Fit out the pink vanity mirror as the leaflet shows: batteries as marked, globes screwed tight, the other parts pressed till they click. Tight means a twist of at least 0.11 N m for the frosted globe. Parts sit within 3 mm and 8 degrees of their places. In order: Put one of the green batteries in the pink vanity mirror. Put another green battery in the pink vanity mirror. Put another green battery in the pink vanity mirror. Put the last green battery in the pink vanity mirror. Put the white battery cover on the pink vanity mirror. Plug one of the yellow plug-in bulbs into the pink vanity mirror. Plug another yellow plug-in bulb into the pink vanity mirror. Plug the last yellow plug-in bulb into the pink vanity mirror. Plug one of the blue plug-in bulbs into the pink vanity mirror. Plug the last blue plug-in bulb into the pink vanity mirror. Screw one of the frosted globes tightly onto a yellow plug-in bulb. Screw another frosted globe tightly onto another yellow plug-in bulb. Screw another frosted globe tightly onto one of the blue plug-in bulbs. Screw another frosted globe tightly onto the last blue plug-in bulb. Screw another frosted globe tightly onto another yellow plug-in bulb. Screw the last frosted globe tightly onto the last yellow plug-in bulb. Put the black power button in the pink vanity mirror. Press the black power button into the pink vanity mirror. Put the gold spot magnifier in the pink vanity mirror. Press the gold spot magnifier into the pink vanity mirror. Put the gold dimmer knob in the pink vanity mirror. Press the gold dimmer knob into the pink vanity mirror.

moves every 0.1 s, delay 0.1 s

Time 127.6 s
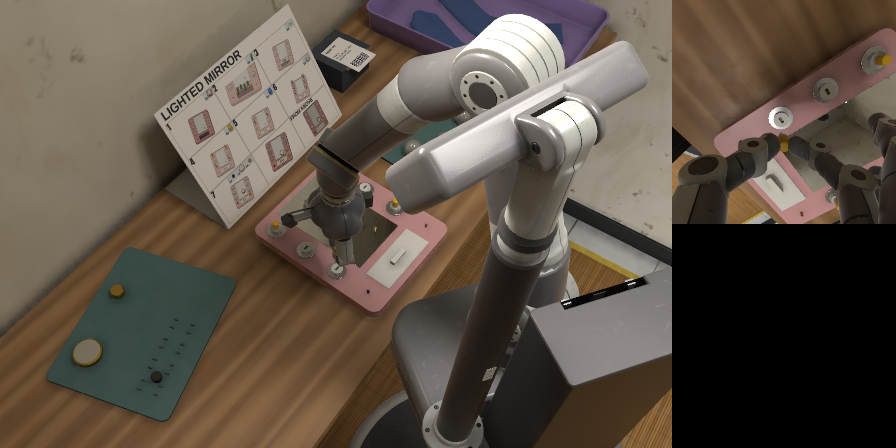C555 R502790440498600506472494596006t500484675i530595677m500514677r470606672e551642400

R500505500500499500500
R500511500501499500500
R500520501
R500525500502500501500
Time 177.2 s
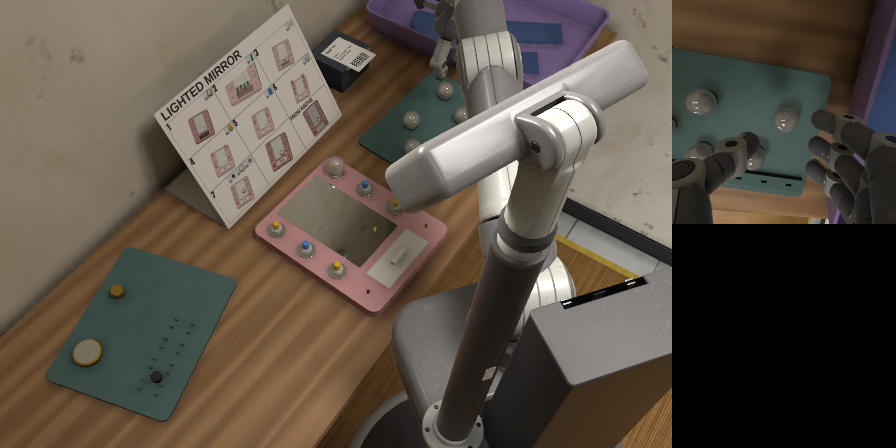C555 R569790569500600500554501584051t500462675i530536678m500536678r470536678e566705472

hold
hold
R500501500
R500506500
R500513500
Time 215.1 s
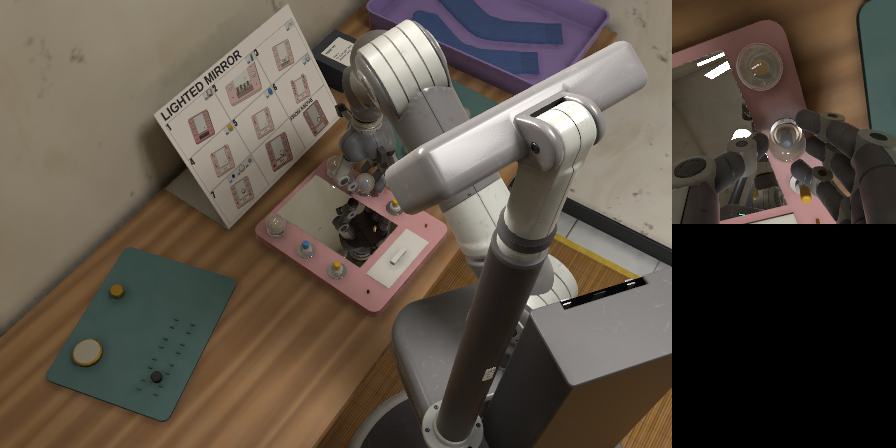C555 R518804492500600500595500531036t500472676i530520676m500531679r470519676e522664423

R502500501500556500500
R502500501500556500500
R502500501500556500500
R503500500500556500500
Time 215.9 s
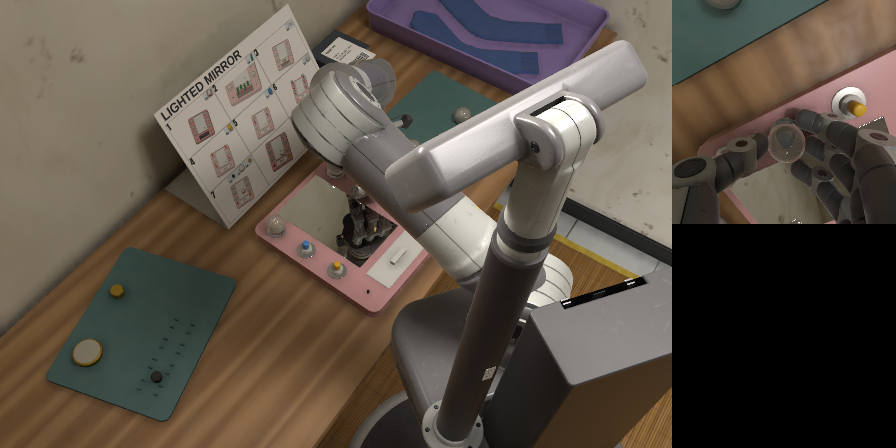C555 R518804493500600500527500404035t500472676i530520676m500530679r470519676e504677415

R502501499500530500500
R502501499500516500500
hold
hold
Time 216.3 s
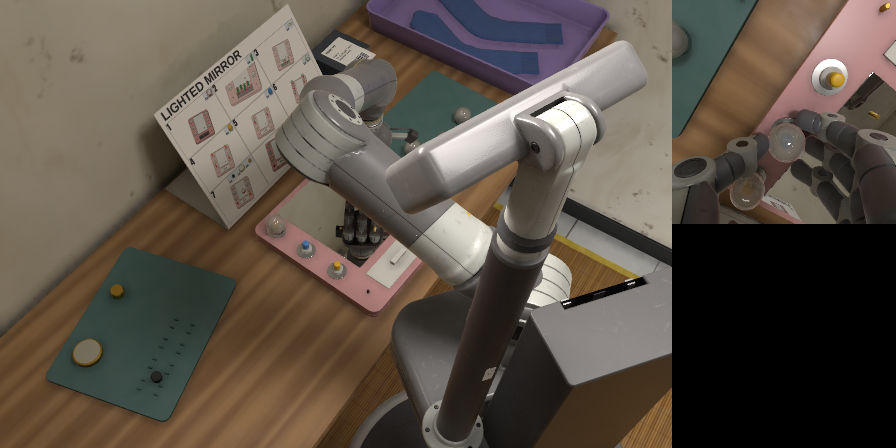C555 R518804493500600500489500401034t500473675i530520676m500531679r470519676e498682412

R501500498500501500500t500509498i500499500m500489497
Rt500503499i500499500m500496499
Rt500499500i500501500m500501500r500501500
R502500499t500498500i500503500m500502500r500502500
Rt500497500i500505500m500504500r500504500
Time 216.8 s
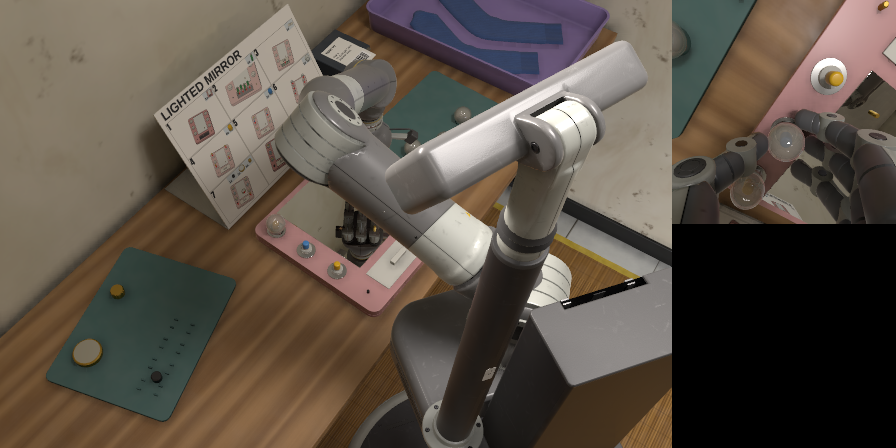C555 R518804493500600501489501401036t500471676i530519676m500531679r470519676e498682411

Rt500496500i500505500m500505500r500505500
Rt500493500i500510501r500511501
Ri500510501m500500499r500510501
Rt500496500i500508501r500508501
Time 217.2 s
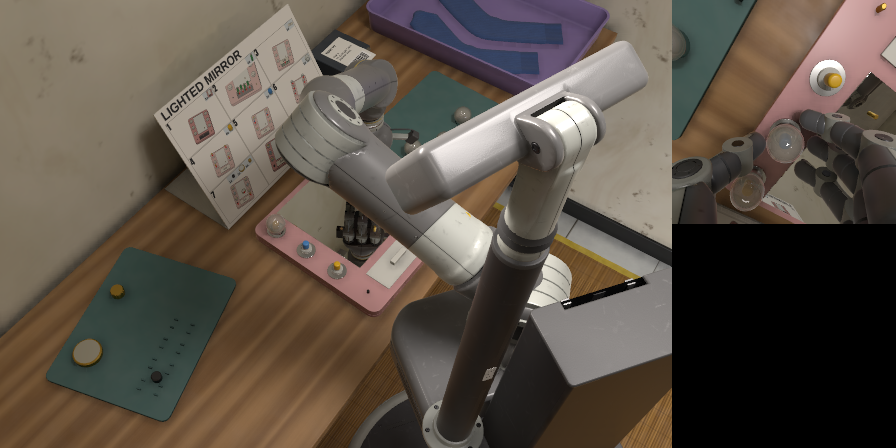C555 R518804493500600501488501401047t500466676i530528677m500536679r470527677e498682412

Rt500499500r500505501
R500498500
R500496500
R500488500
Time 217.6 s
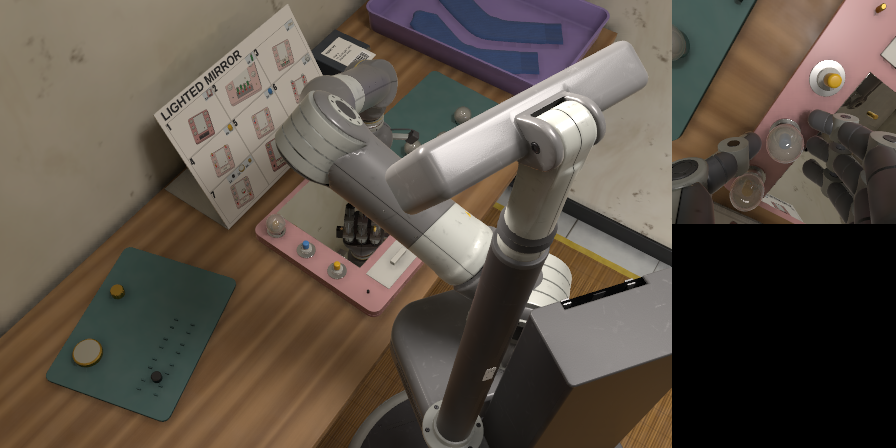C555 R518803493500600500488500401047t500464676i530533678m500535678r470533678e498682411

R500477500
R501470500499497500500t500497500i500503500m500502500r500503500
R503468502499491500500
R505476506500483500500t500498500
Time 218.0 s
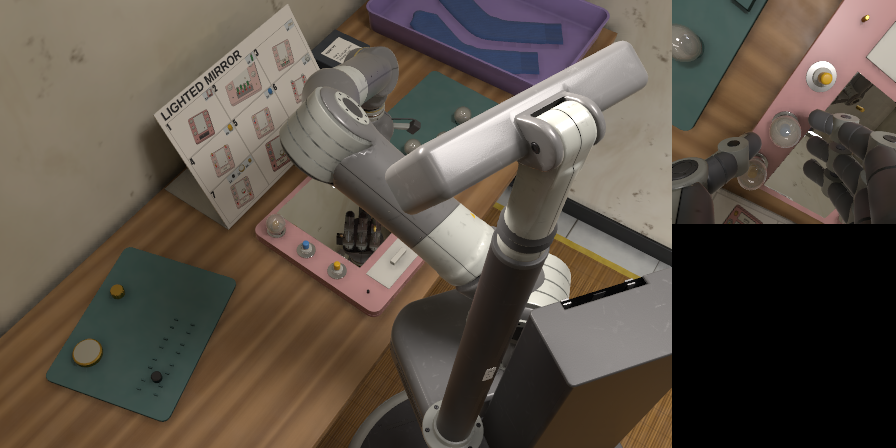C555 R519794493500600500490500400048t500464676i530534678m500535678r470534678e500677409

R508488509500473500500
R511498511500463500500
R513501513500455500500
R514500514500451500500
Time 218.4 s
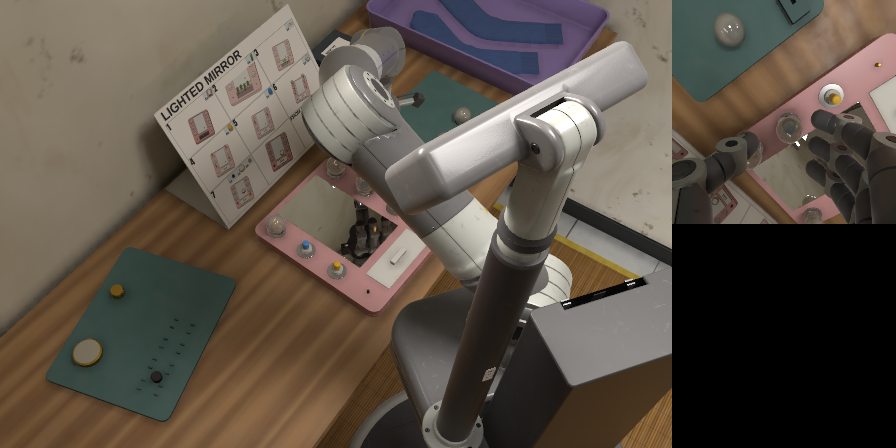C555 R522788497500600500530500405051t500462676i530536678m500536678r470536678e509670412

R514499515500450500500
R514499515500449500500
R514499515500449500500
R514500514500450500500
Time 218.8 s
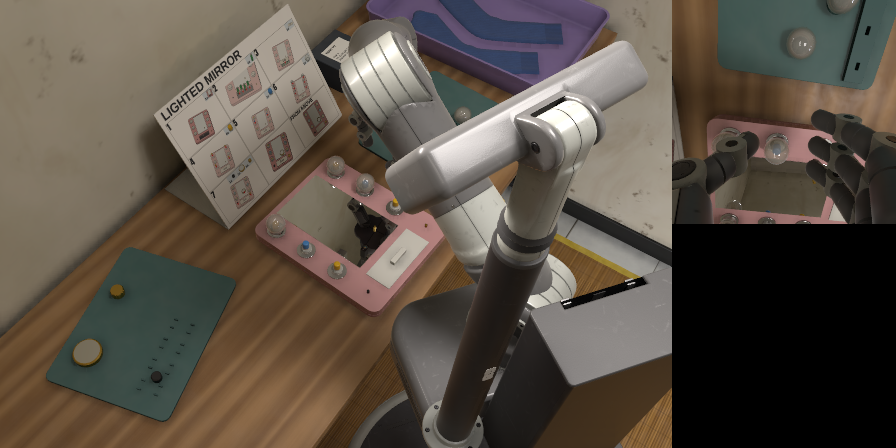C555 R528788503500600500588500453051t500462676i530536678m500536678r470536678e521664421

R514500514500450500500
R515500514500450500500
R515500515500449500500
R514500515500449500500
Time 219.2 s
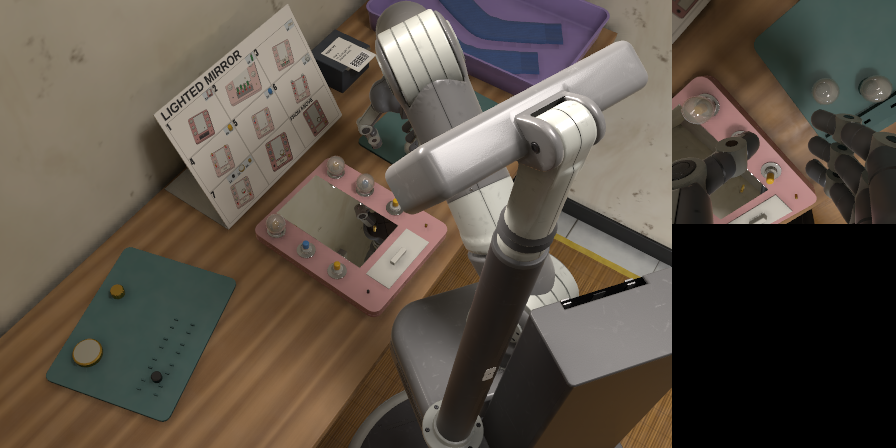C555 R534788509501600500596499528051t500462676i530536678m500536678r470536678e532662429

R514499514500450501500
R515499514500450501500
R515500514500450500500
R513500513500453500500
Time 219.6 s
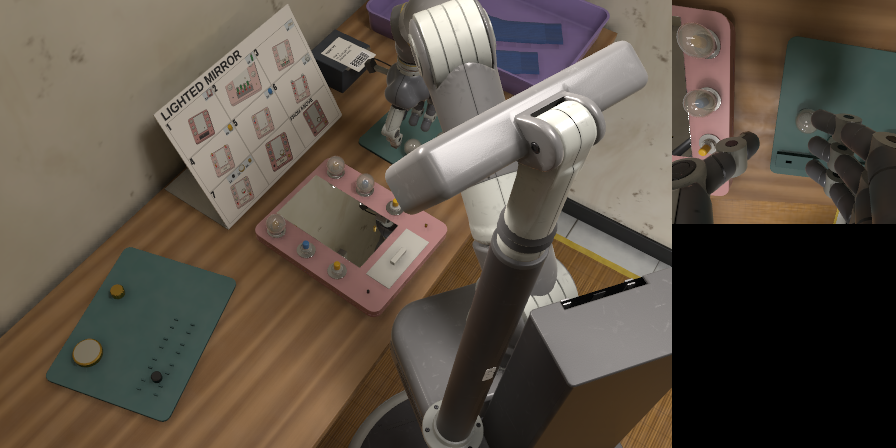C555 R541788516500600500548500588051t500462676i530536678m500536678r470537678e543661436

R511500512500459500500
R509501509500469500500
R506504506500479500500
R503505503501488500500
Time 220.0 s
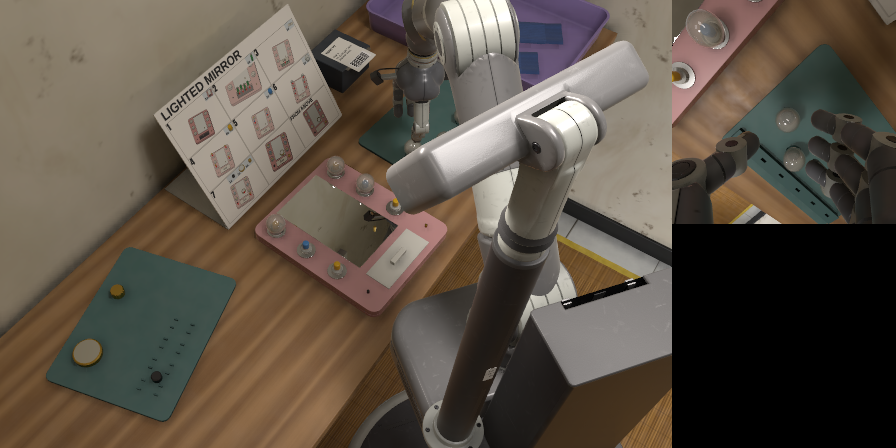C555 R546789522500600500483500599051t500462676i530536678m500536678r470537678e551663441

hold
hold
hold
hold
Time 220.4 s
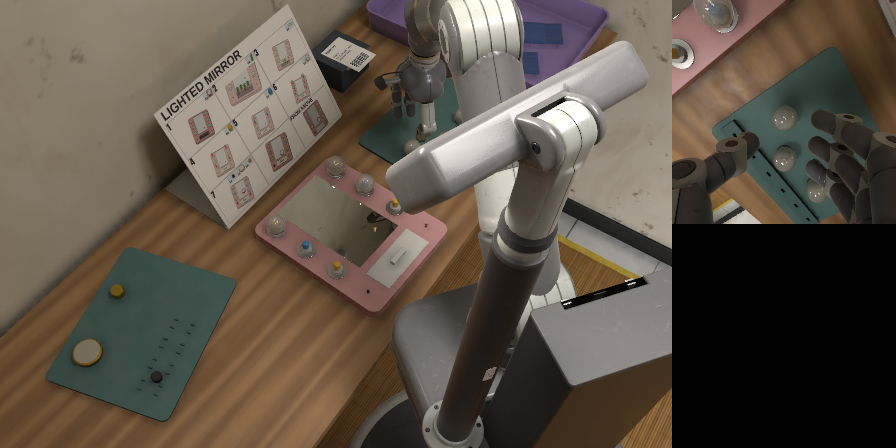C555 R547790522500600501477499597051t500462676i530536678m500536678r470537678e552663441

R500506500
R500513500499500501500
R500522501
R501528501
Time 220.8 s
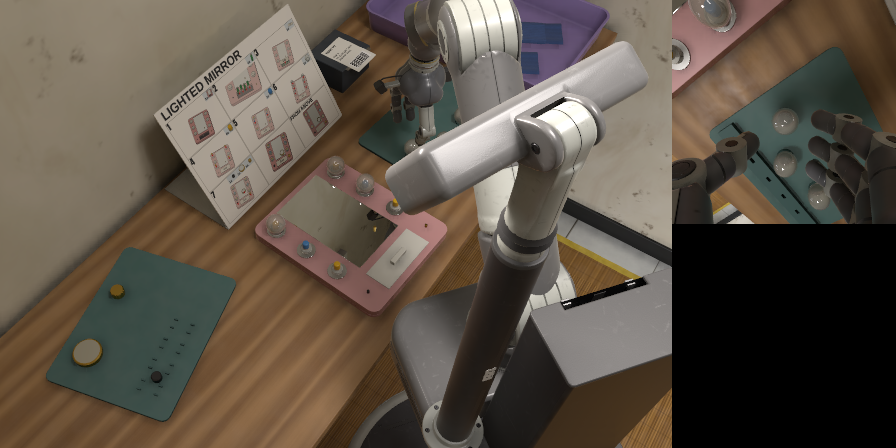C555 R547794522500600500477500597051t500462676i530536678m500536678r470537678e552664443

R501529500
R500524500
R499518500
R500514499t500504500i500497500m500496500r500496500
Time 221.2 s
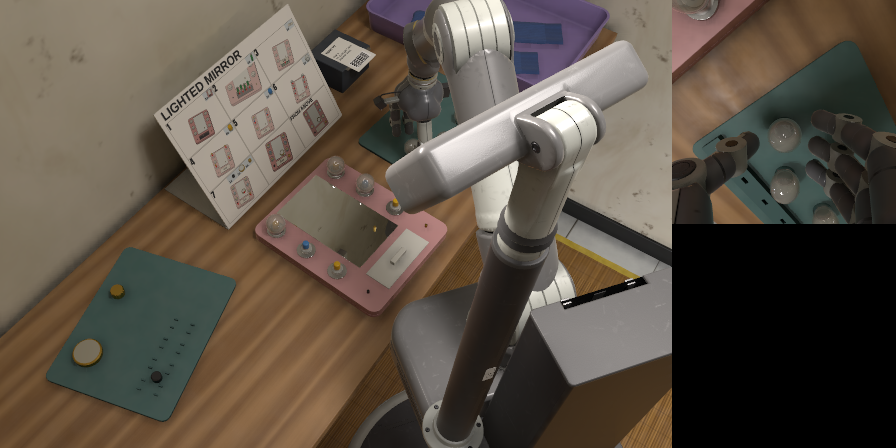C555 R547805522499600500477500597051t500462676i530536678m500536678r470537678e551670448

R500509499t500512500i500489500m500488500r500488500
R500504500t500512500m500488500
R500501500t500507500i500494500m500494500r500494500
Rt500501499i500502500m500500499r500502500
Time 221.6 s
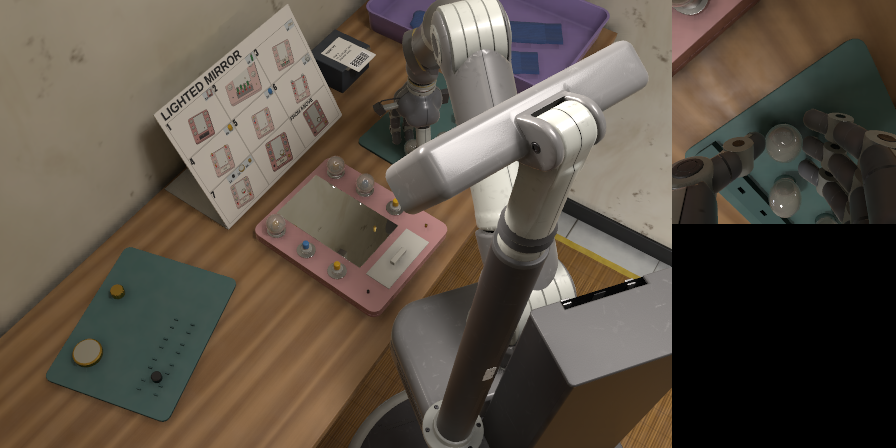C555 R547808522499600500477500597037t500469677i530527678m500530679r470526678e551672450

Rt500504498i500503500m500497498r500502499
Ri500501499
Rt500507498i500497499m500494498r500497499
Ri500497500m500493499
R500497500
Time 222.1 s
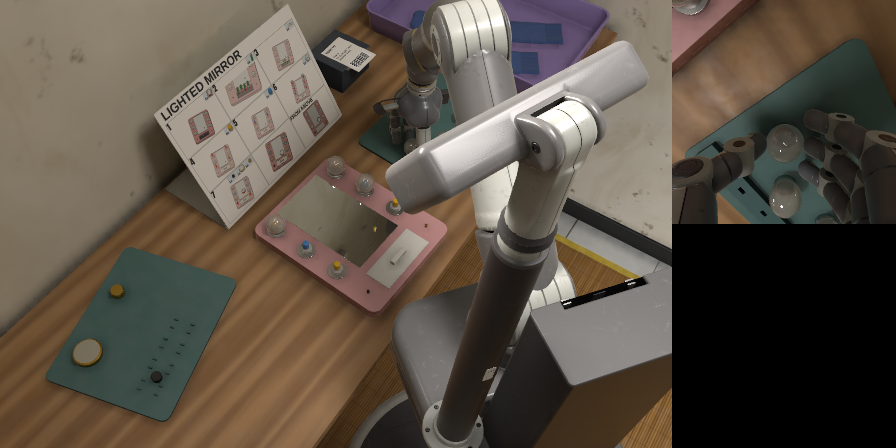C555 R547809522499600500477500597037t500470675i530528677m500530678r470528677e551672450

R500492500t500505499
R500476500
R500461500m500492498
R497454496500495500500e500479478
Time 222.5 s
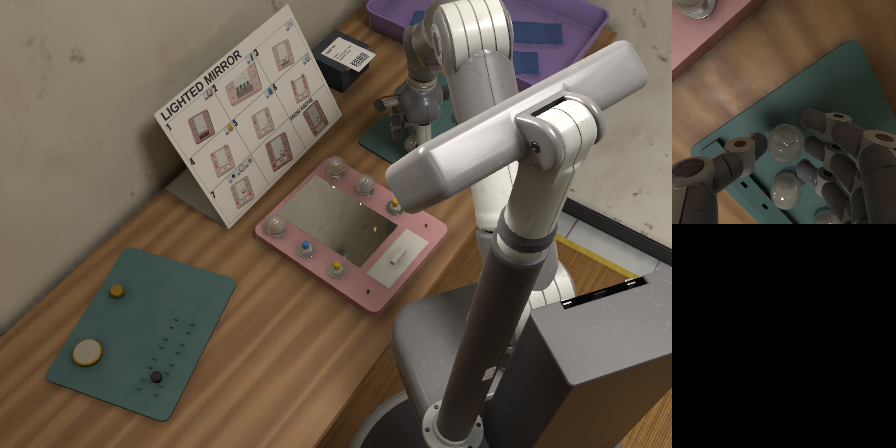C555 R547804522499600500477500597036t500471675i530526677m500531678r470525677e551669448

R492457491499488500500
R486474485499478499500
R481492478500468499500
R475500471499459500500
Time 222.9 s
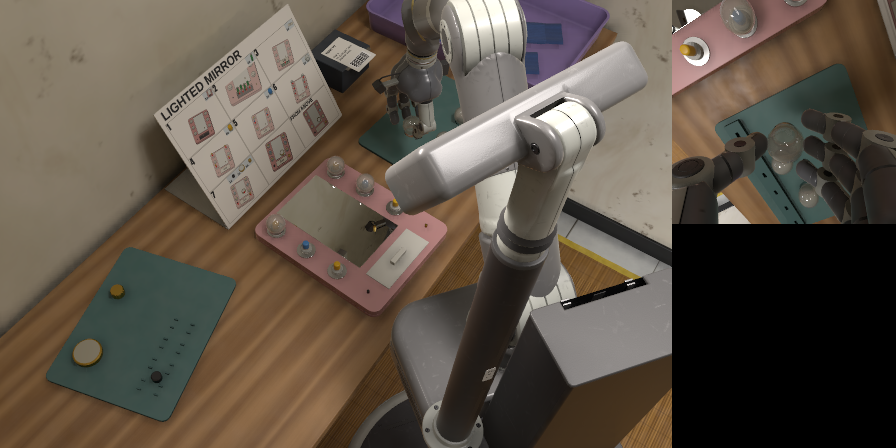C555 R543787518499600500459500591036t500471675i530526677m500531678r470525677e552660438

R470500467499453500500
R469500465500451500500
R469500465500451500500
R470500466500451500500
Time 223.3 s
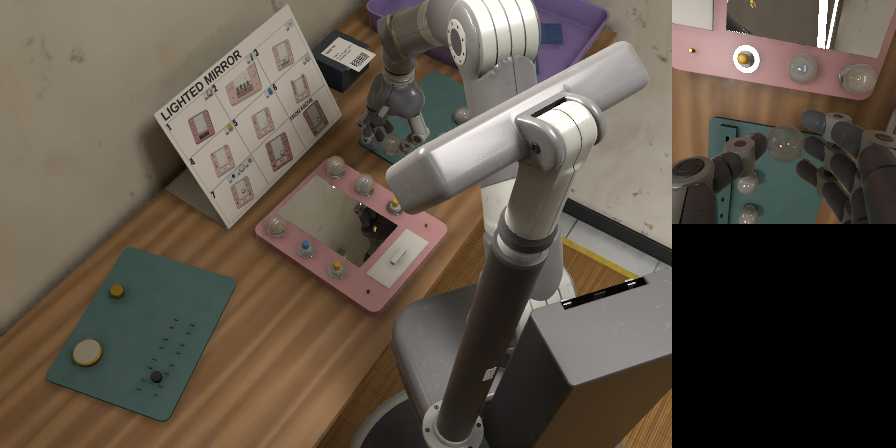C555 R531787504500600500410500545036t500471675i530526677m500531678r470525677e554655432

R470500466499451500500
R470500465499451500500
R469500465500451500500
R469500465500451500500
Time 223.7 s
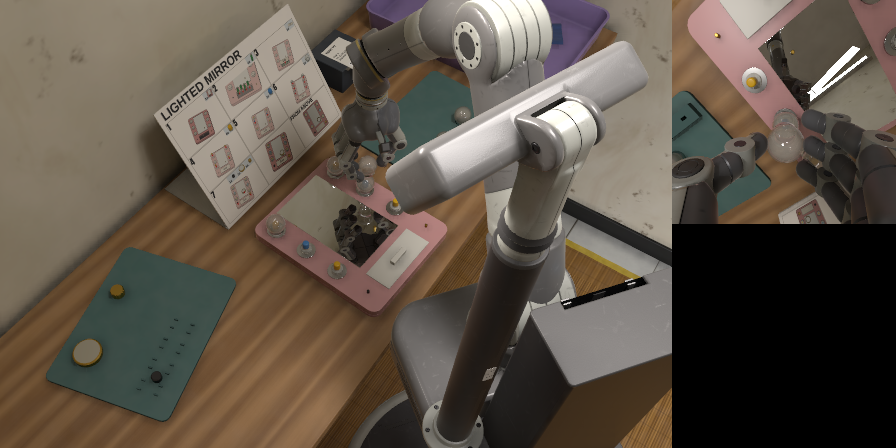C555 R518787489500600500405500470036t500471675i530526677m500531678r470525677e555652426

R470500465499451500500
R470500465499451500500
R470499466500451500500
R470500465500451500500
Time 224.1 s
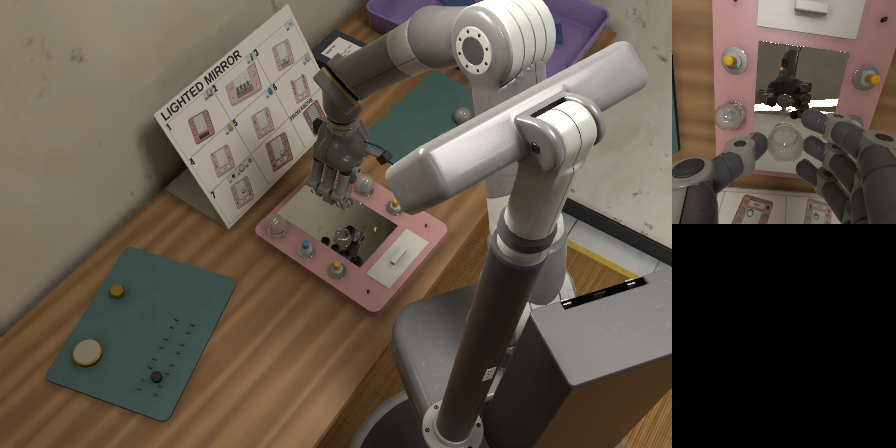C555 R504787473501600500452500412036t500471675i530526677m500531678r470525677e554650423

R470500466499452500500
R473500470499457500500
R478500475499465501500
R485500482499475501500e495500498
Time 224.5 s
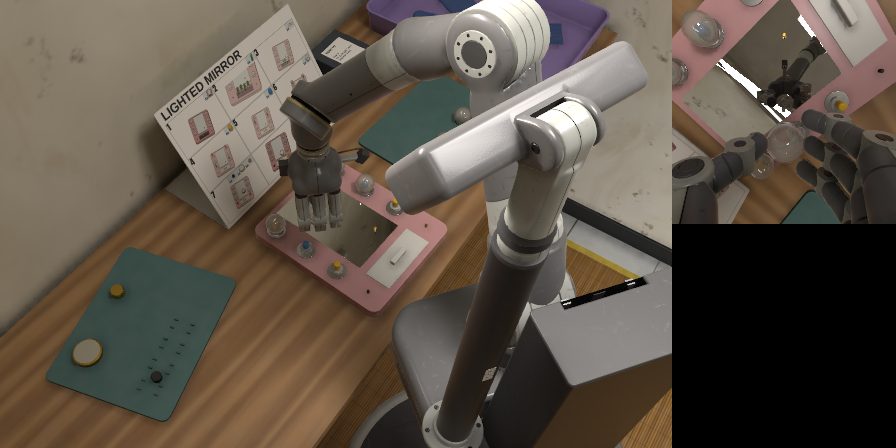C555 R490787457501600501528500404036t500471675i530526677m500531678r470525677e552650422

R491500489500485500500e496500498
R495500495500493500500e499500500
hold
hold
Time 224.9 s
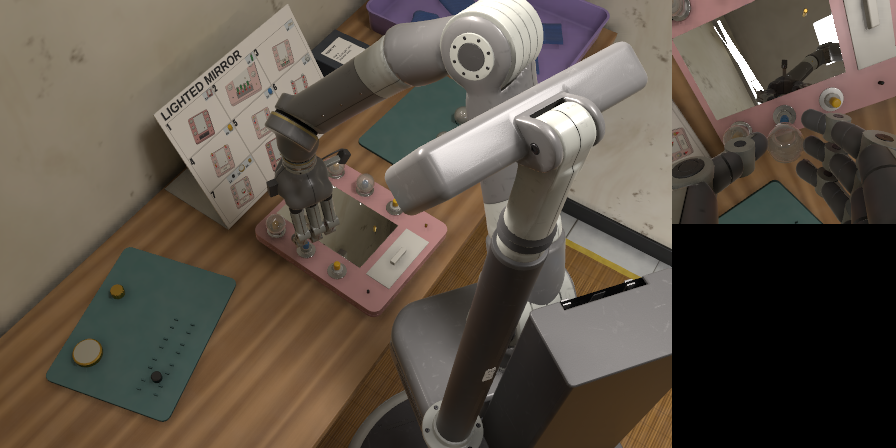C555 R487787453501600501547500412036t500471675i530526677m500531678r470525677e551650421

hold
R500504500t500506499i500499500m500491498r500499500
R500510500500500501500t500507498i500498499m500490498r500498500
R500517500t500508498
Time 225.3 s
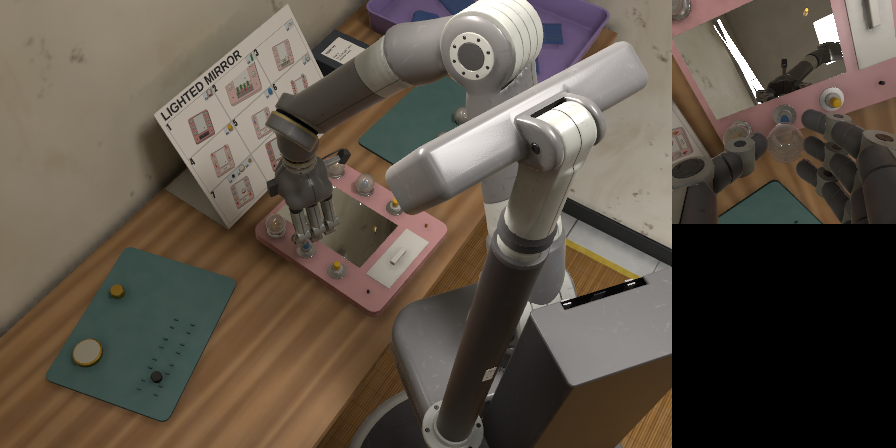C555 R487788453500600500547500412036t500471675i530526677m500531678r470525677e551650422

R500520500500499500500r500498500
R500520500i500499500m500489497
R500517500
R500514500
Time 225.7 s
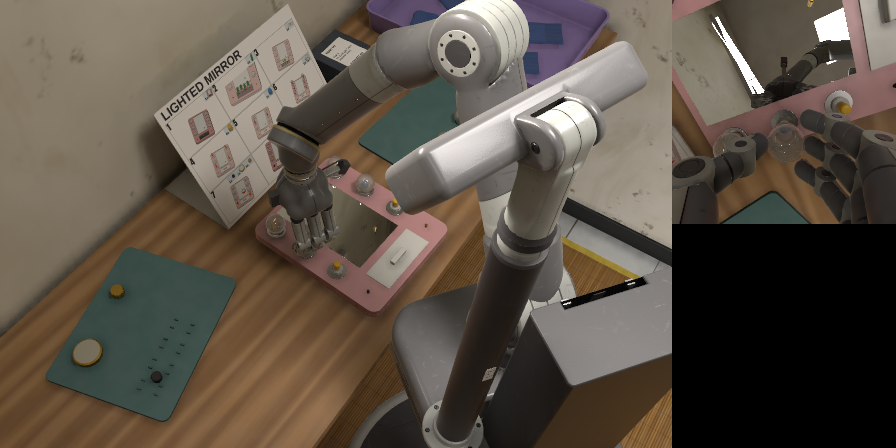C555 R486796453500600500548500412036t500472675i530524677m500531679r470523677e548654426

R500512500
R501509500
R501507500
R500505500
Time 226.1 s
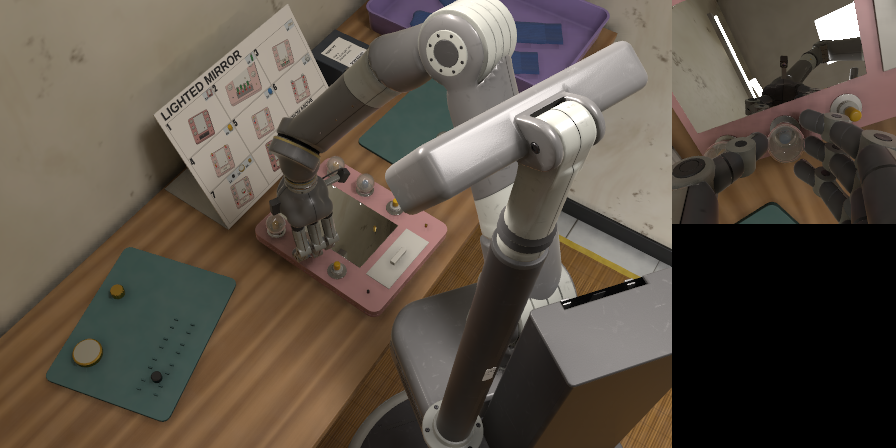C555 R487801453500600500548500412036t500472675i530524677m500531679r470523677e545656429

R500503500500502500500
R500501500500511500500
R501501500500523500500
R501501500500538500500
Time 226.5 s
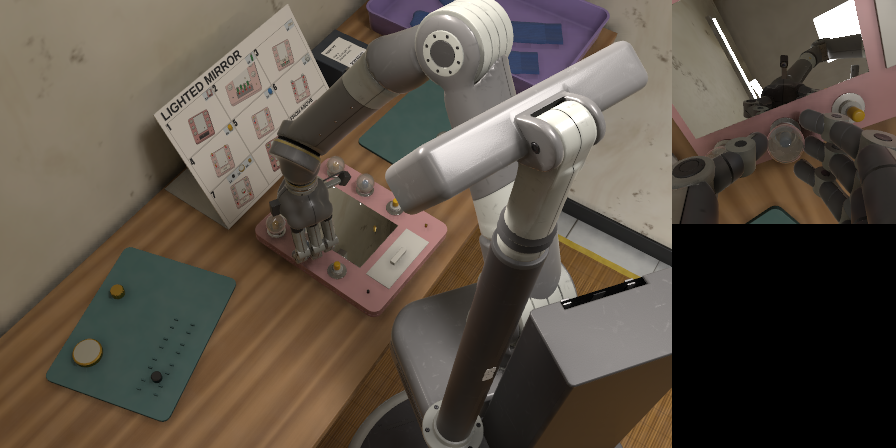C555 R486803453500600500541500409036t500471676i530524677m500530678r470523677e544657430

R501501499500551500500
R501501499500556500500
R501501499500557500500
R501501499500556500500
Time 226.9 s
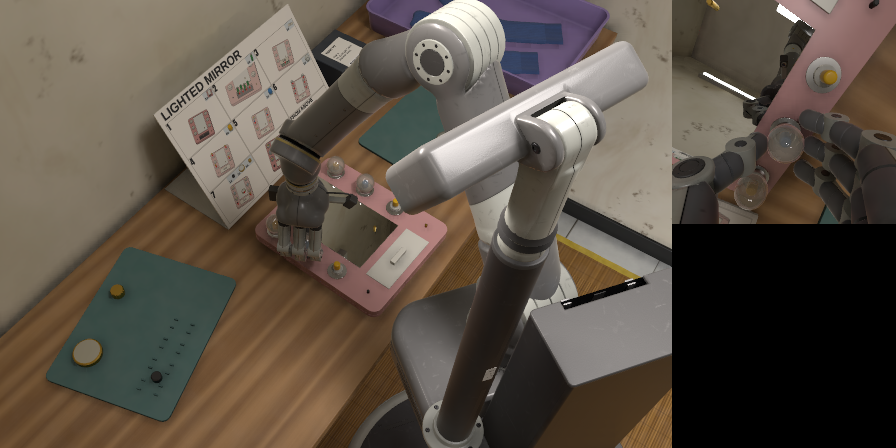C555 R487803453500600500472500404035t500471676i530524677m500530678r470523677e540656425

R501501499500556500500e485497483
R501501499500556500500
R500501498500557500500
R500501499500556499500
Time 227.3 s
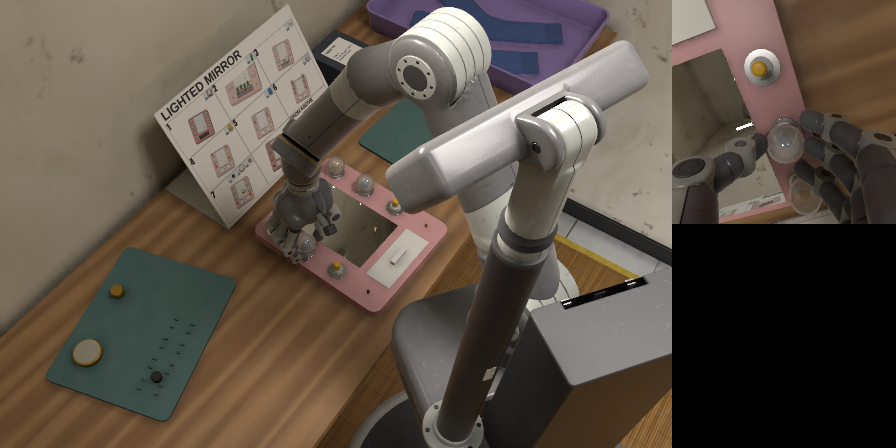C555 R487803453500600500409500459035t500471676i530524677m500530678r470523677e535654418

R500501499500556499500
R500501499500556500500
R500501499500556500500
R499501499500556500500
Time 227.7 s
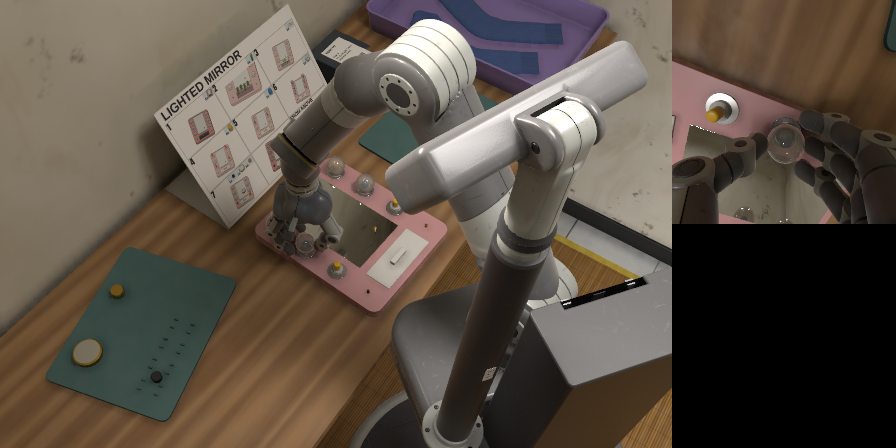C555 R487803453500600500410500543036t500471676i530524677m500530678r470523677e529654412

R499501499500557499500
R499501499500556499500
R499501500500556500500
R500501500500556500500e485505482
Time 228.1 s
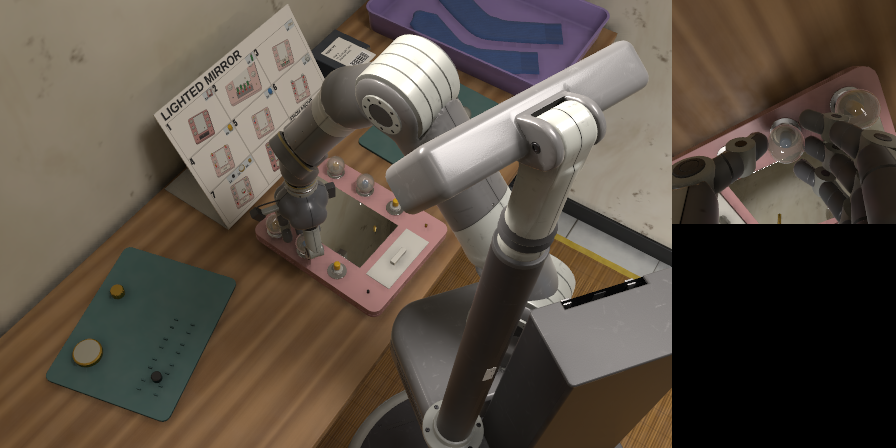C555 R487803452500600500474500597036t500471676i530524677m500530678r470523677e524655406

R499501500500556500500
R499501500500556500500
R500501500500556500500
R500501500500556500500
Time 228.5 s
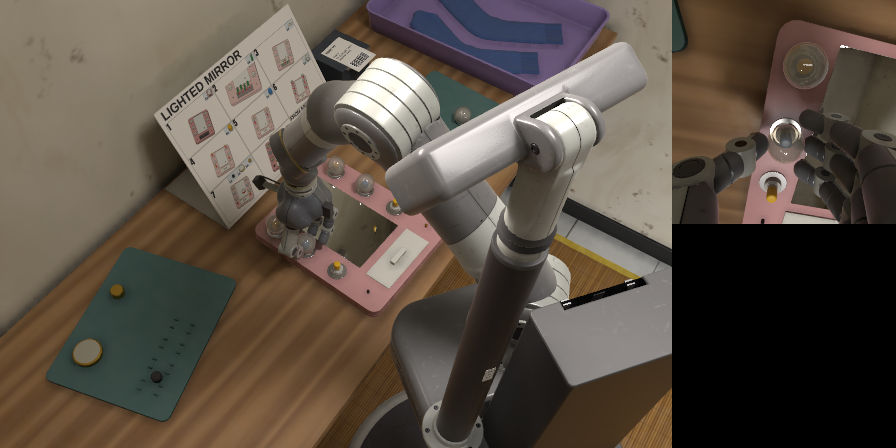C555 R486803453500600500557500582036t500471676i530524677m500530678r470523677e517658398

R500501501500556500500
R500501501500556500500
R500501500500556500500
R501501500500556500500
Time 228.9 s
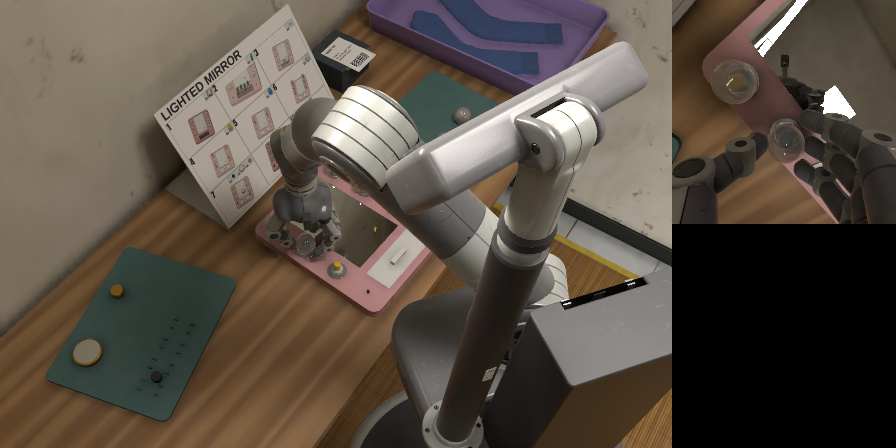C555 R486803453500600500600500498036t500471676i530524677m500530678r470523677e508663388

R501501500500556500500
R501501500500556500500
R501501500500554500500e479522477
R501501500500543500500
